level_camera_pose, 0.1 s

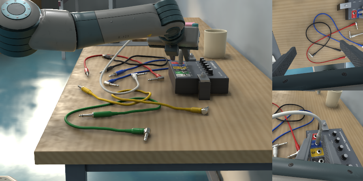R 127 277 1230, 22 53 82, 97 0 -26, 30. L 47 86 1460, 0 100 0, 2 0 -100, 128. Camera 351, 0 30 96, 100 0 0
R532569557522553582597500474030 L512521615500600500502500400128

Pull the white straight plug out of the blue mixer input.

hold
